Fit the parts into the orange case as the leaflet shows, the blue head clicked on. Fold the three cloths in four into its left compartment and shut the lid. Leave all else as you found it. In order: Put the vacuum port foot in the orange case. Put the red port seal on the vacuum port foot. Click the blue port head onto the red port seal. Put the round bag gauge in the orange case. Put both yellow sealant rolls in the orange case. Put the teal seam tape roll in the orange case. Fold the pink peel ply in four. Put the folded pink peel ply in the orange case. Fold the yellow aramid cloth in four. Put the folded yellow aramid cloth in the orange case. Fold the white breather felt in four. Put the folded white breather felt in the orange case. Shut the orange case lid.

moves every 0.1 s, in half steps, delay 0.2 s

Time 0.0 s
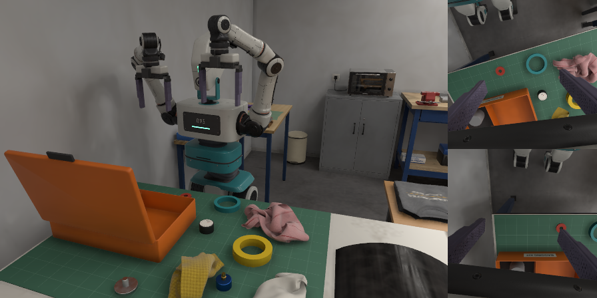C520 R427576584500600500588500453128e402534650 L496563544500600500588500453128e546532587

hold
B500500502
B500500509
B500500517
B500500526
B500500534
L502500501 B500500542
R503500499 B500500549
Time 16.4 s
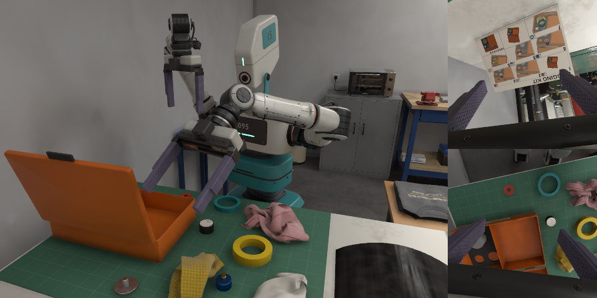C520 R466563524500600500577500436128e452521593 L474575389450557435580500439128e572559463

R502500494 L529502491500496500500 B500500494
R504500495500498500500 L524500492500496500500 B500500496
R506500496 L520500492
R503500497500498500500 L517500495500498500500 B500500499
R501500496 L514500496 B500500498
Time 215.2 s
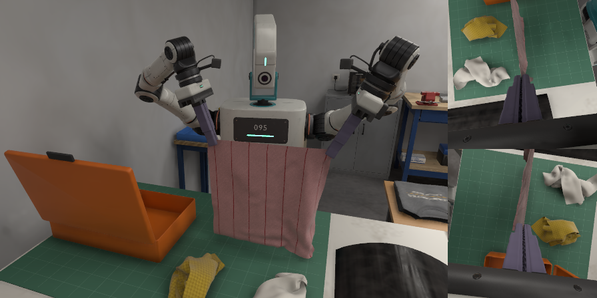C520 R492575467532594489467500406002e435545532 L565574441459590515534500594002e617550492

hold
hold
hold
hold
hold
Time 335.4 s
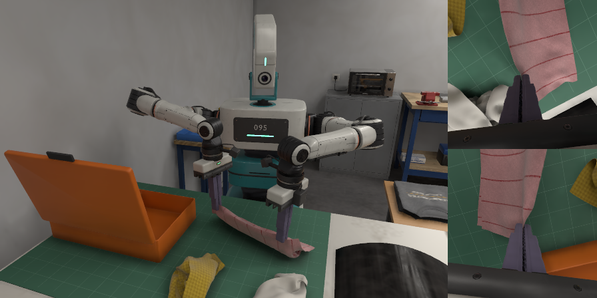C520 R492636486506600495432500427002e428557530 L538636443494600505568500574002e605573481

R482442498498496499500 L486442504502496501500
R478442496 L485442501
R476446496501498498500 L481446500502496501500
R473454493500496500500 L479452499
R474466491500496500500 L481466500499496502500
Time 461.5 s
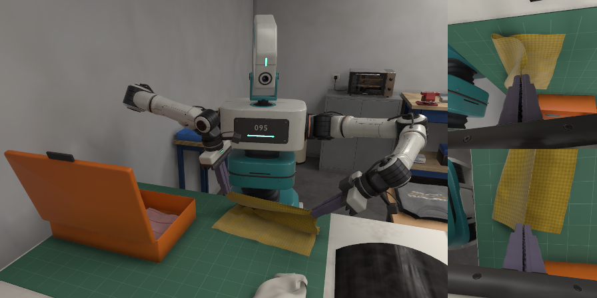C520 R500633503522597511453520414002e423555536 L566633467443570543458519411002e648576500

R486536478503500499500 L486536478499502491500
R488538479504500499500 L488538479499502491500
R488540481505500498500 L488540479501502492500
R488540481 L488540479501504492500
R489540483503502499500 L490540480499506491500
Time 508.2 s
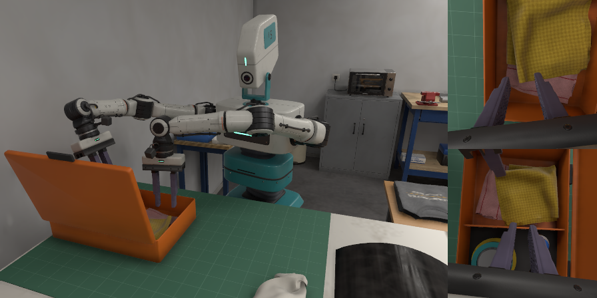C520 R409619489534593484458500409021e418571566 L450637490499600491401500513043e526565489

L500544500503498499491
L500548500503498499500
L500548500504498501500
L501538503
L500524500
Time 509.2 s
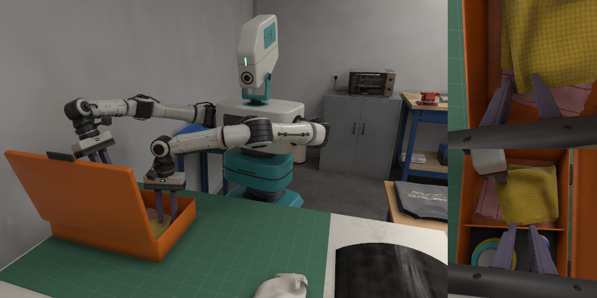C520 R409619489534593484458500409021e418571566 L450653490500600495401500512034e524573487

L504504499499500502478
L507504498
L505502498500498500472
L504500499
hold
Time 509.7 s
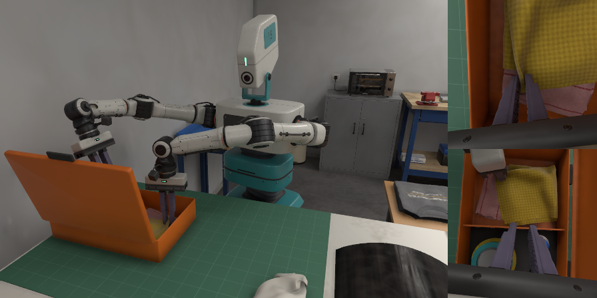C520 R409619489534593484458500409021e418571566 L451653490499600494401499511003e526573486

hold
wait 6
L503494499501502498500
L503488497501502496500
L504484495499500496500
L504484495499500496500
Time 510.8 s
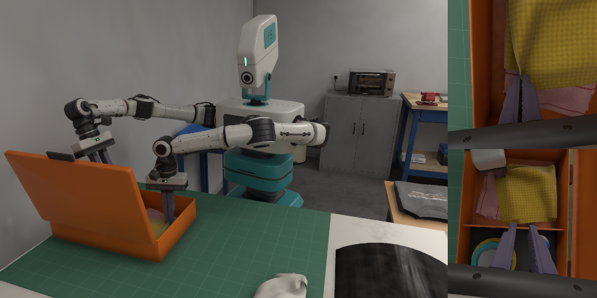C520 R409619489534593484458500409021e418571566 L452653490500600495401500512002e526572486

hold
hold
hold
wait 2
R497498503501500498500 L499498496499502497500
R494494506499500496500 L500496489499506497500
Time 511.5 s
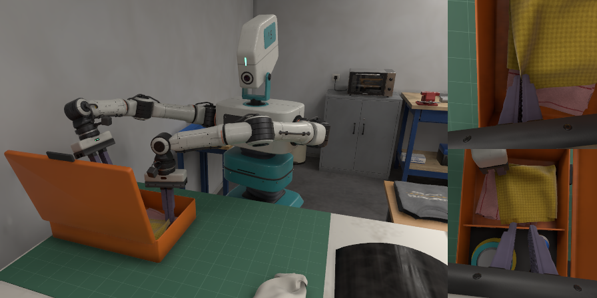C520 R409619489534593484458500409021e418571566 L453650489502600495401503512002e525572487

R492492510498500493500 L498498487501510498500
R489492513496500492500 L497498484501510498500
R486492514496500492500 L495500483501512496500
R486492514497500490500 L495502483499514497500
R488494515497498490500 L495504483499514497500
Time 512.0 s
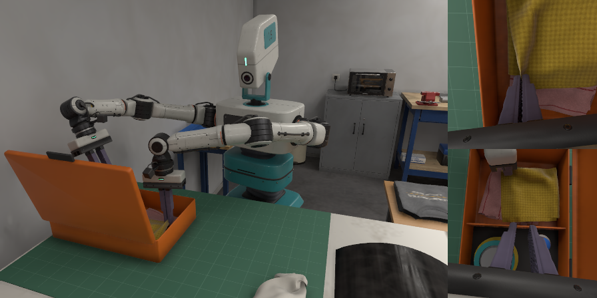C520 R407617491538591482458500409021e417571567 L452649486504600495402505519002e524573488

R489494513496500492500 L496506482499514497500
R490494511496500494500 L495508485501512498500
R495496509498500495500 L494506492500508500500
R499498504 L498502495
hold
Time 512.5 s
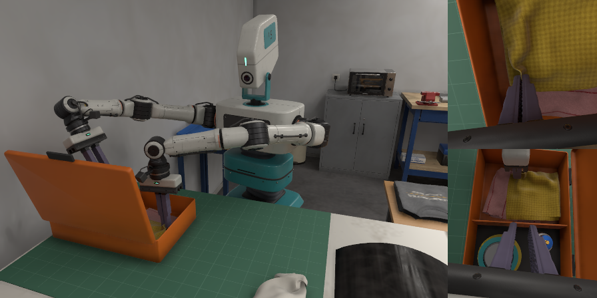C520 R403616495545587479459500409021e416572569 L451651482506600494405507531002e522576490

R500500500
L500500500
L500500500501500498518
hold
hold
hold
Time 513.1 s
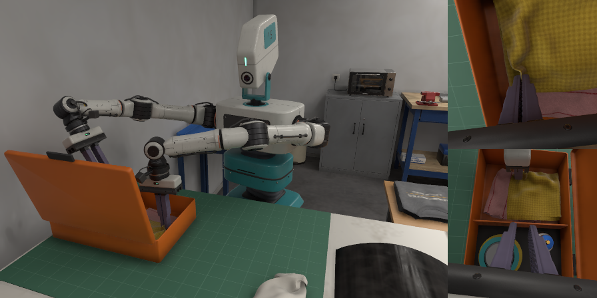C520 R403615495546587479458500409021e416573569 L451651481506600494405507532002e521576490

hold
hold
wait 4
L504488499499500502500
R501498503 L510472501501500504503
R503496503 L512456502500500506500
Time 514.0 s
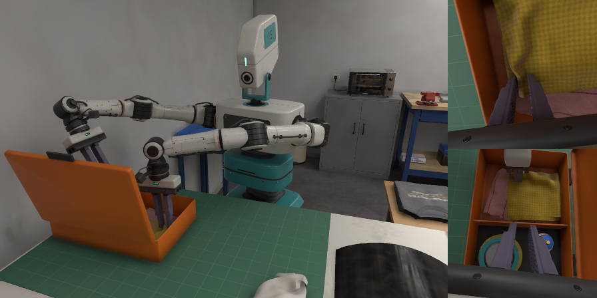C520 R403615495546587479458500409021e416573569 L451651481506600494405508532020e521577490

R504494506500502500500 L509448503499500508500
R504496506500504500500 L507444505497500508500
R506494506498506499500 L507442505497500508506
R507492509498506499500 L511442506495498507500
R507492511500506500500 L516444503492494506500
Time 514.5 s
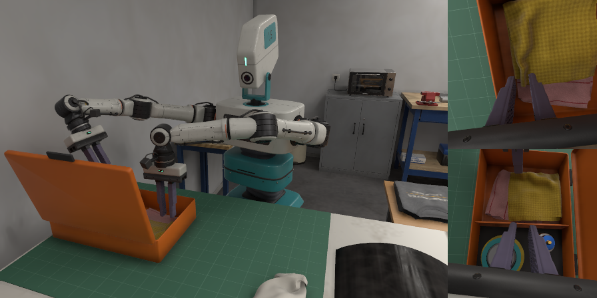C520 R404615496545587479457501410021e414572571 L453639482500600492405502532023e528567485

R509492512500506500500 L518446504490494503500e521454505
R509490512500506500500 L520448505491492501504
R507492511 L517460506494494500500
R506494508500502500500 L513474505496496501500
L508488501
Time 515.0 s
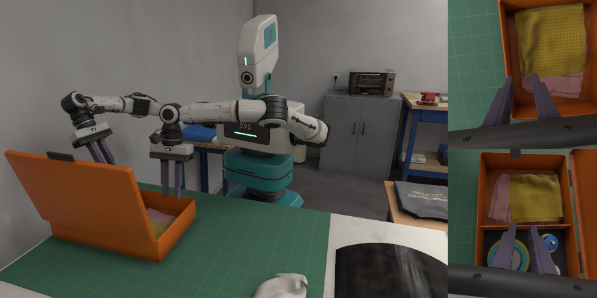C520 R406612499544587476452500412021e411571580 L457624483495599485404500527030e535555485

R502498501
L500500500
hold
R502500501500502500503 L501500498
R513498505499506497500 L505498491495502502500
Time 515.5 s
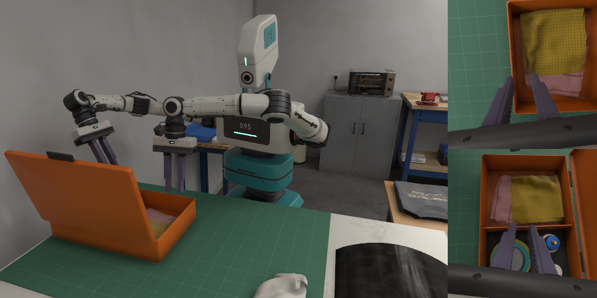C520 R407611500544587475451500413021e411571582 L459620483495598483403500525030e537553485

R528494512496510494505 L509494480490504503500
R545490518490518492500 L514490471485506505500
R553488523489522490503e485508590 L520490462483506507503
R559486525489524488500 L522490461480506508500
R562486524489524488503 L521488459478506507500
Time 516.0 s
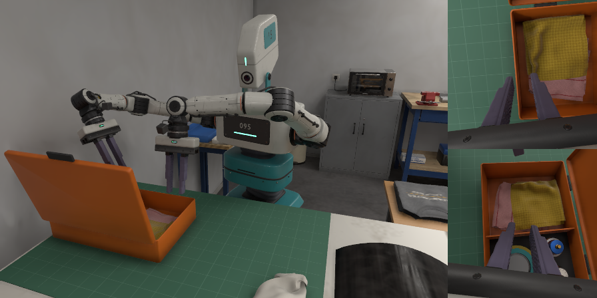C520 R413610502544584469444498417026e408573592 L461619480492597477404499528030e541550484

R561486526489524488500 L520488460481508506500
R559486525489524488503 L520488460481508506504
R557486524489524488500 L521488459481506506500
R557486524489522488503 L520488460481506506500
R557486524488522487500 L520490460479508505500
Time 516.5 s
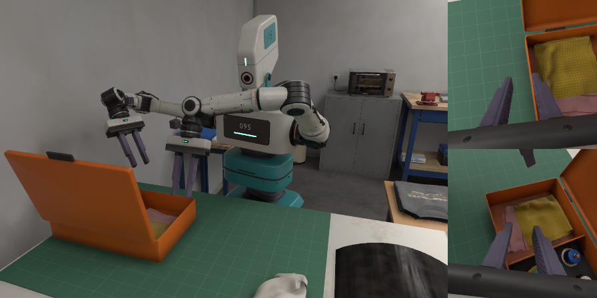C520 R430607509542576450426497433035e407576615 L467616469484590460406499535034e551546481

R555486524489522488500 L520488462480508508500
R544488520493518491500 L517490470485506505500e528486499
R530492513494512494500 L511492481490502503500
R514498507 L503498491
L501500496497500501500
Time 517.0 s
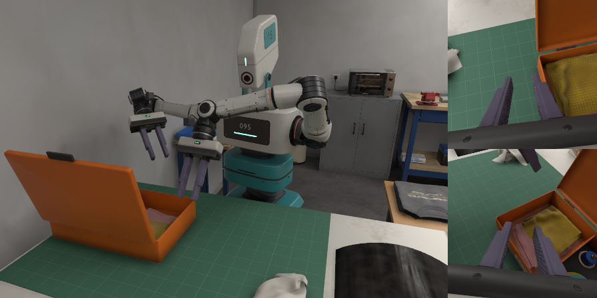C520 R444603515537566434413499450038e411581631 L472613458475580446409499541034e560542479

L501500498
hold
B500500501
B500500509
B500500523
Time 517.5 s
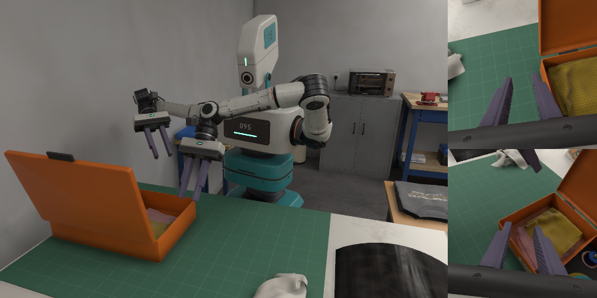C520 R446603516536564433412500452038e411582633 L473613457474579444409499541034e561541479

B500500539
R503500497 L503502497 B500500552
B500500561
L503500499 B500500567
B500500569
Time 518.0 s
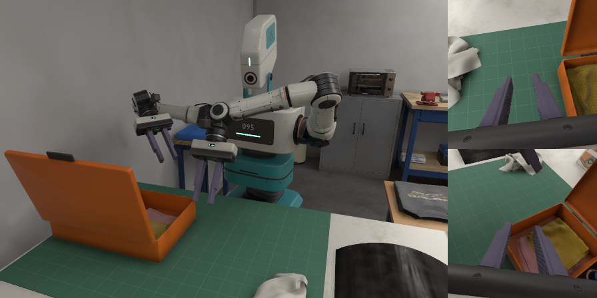C520 R454603506544564437418500443038e406582618 L487613450480579441405500531034e572541482

B500500566
B500500559
B500500548
B500500535
R497500501 L497500501 B500500520
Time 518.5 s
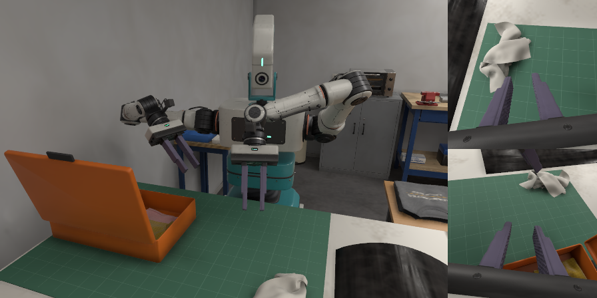C520 R475603487558564450435500424038e401582583 L521613441495579439400499507034e596541493

hold
R497500501 L496500501
R497500501
hold
hold
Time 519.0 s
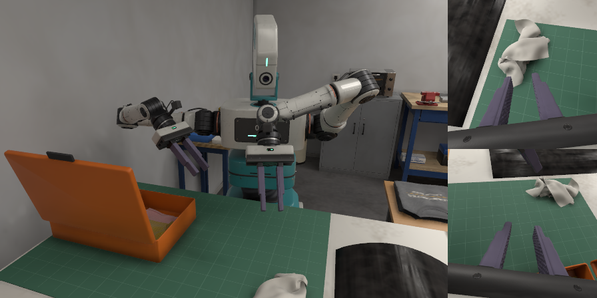C520 R482603483561564454440500420038e401582574 L530613440500579438400499500034e602541497

L491508482503506499500
L483516464504514499500
L474526446507522498500
L471532437510526497500
L469540436510528497500
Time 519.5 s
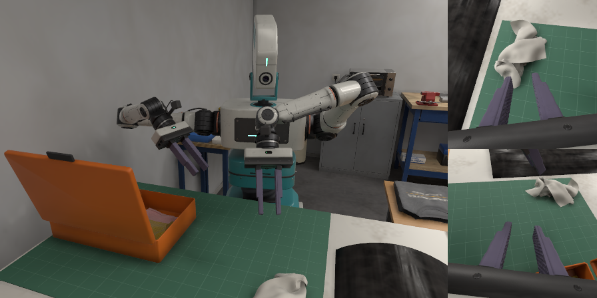C520 R481603483561564454440500420038e401582574 L528615436497580440400500505034e601544495

L469544438509530499497
L469546443509530499500
L472548446509530499500
L474552448509528499500
L473554450509528499500
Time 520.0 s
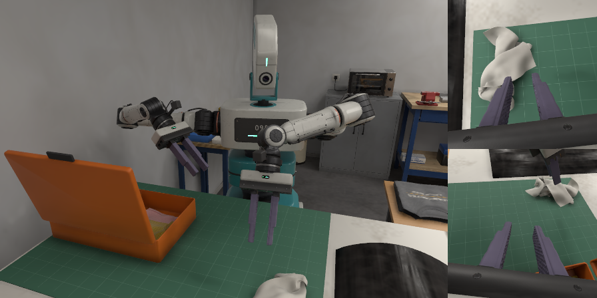C520 R481603483561564454440500420038e401582574 L520625420485586451405501531031e597558487

L475558451507524498500
L479562452505518498500
L483568464503514497500
L487570476503512497500
L492558487
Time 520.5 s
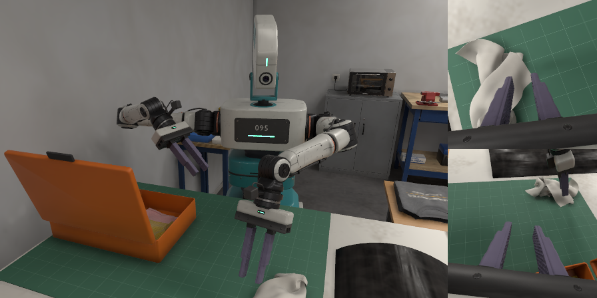C520 R481603483561564454440500420038e401582574 L514641406477590463414499552031e584577483

L496542494498502499500
L499520497
L500506500
hold
hold
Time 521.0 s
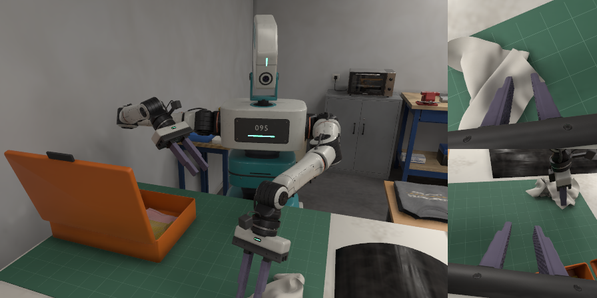C520 R481603483561564454440500420038e401582574 L512654402476591465418500557031e576587483

hold
L497502501500500500503
L495504502500500500507
L493504502
L496506501502500501500
L497508501
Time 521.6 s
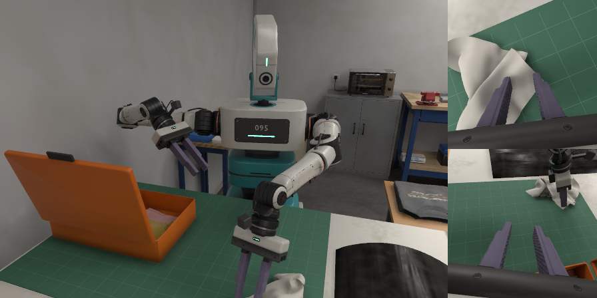C520 R481603483561564454440500420038e401582574 L511654403476591465418501557038e576587483

L499510502
hold
hold
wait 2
L500510500502500501495
hold
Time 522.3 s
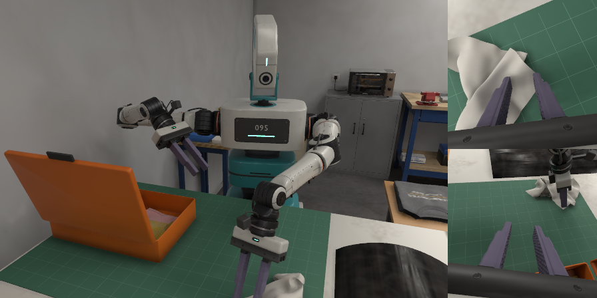C520 R481603483561564454440500420038e401582574 L511655403476591465418501557038e575587483

hold
hold
L497510501501500503496
hold
L497508501502502501495
hold
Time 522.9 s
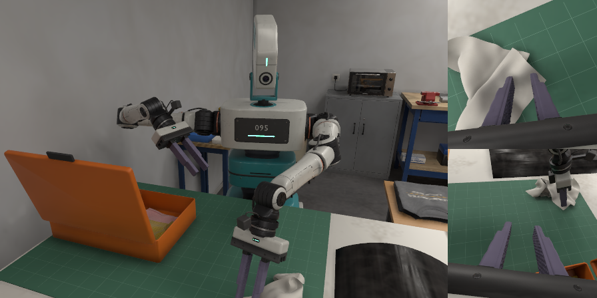C520 R481603483561564454440500420038e401582574 L511655403476590464417500556029e576587483

L495508502502500501495
hold
L497508501
L496510501
L496510501501500503495
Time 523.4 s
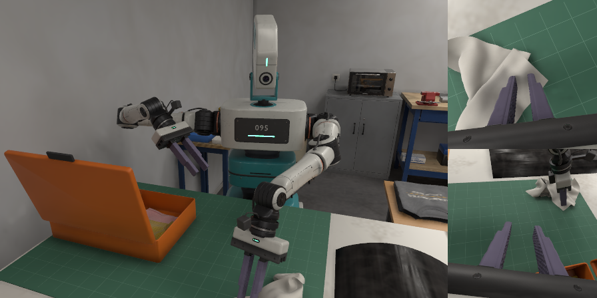C520 R481603483561564454440500420038e401582574 L511655403477591465417501556020e575587484

hold
L497508503502502501500
L497510503
L495510502502500501496
hold
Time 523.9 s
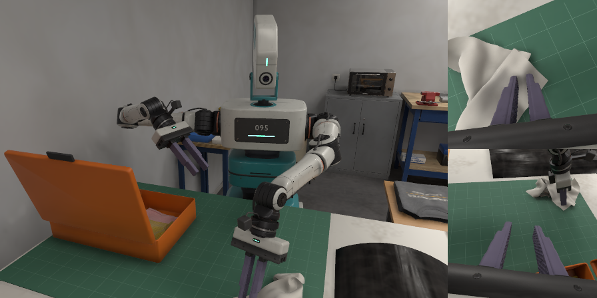C520 R481603483561564454440500420038e401582574 L511655402476590465418500557015e575587483

hold
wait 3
L492506504502502501506
L490504505502502501515
L489502507501502498500
L488502509499500496525
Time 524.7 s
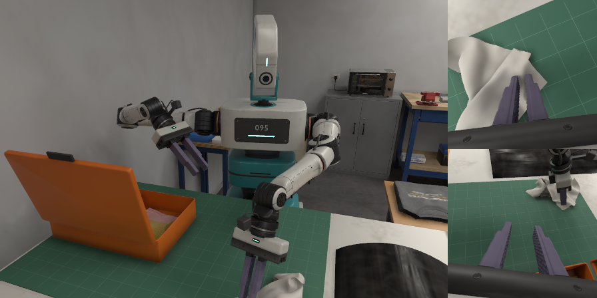C520 R481603483561564454440500420038e401582574 L511655402476591465418501557011e575587484

L487500508498500495500
L487500506495500496500
L490500503
hold
hold
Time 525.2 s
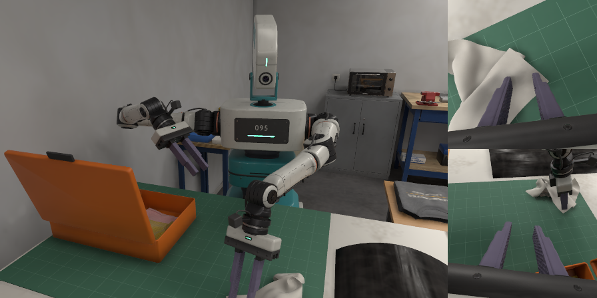C520 R481603483561564454440500420038e401582574 L508655404479591463418505557036e572587484

hold
L500502500
hold
L500504500
L498504499501500498500
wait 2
L501504498
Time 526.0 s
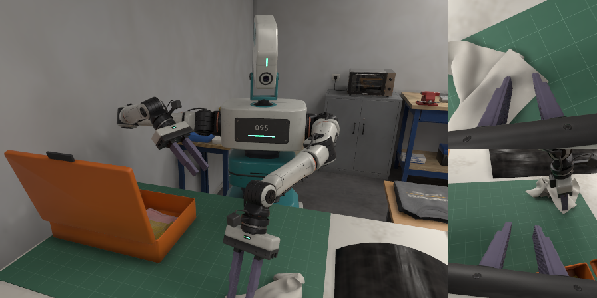C520 R481603483561564454440500420038e401582574 L507655404480591463418505557036e571587485

L503506499498500499500
hold
hold
L503500499
L503492499
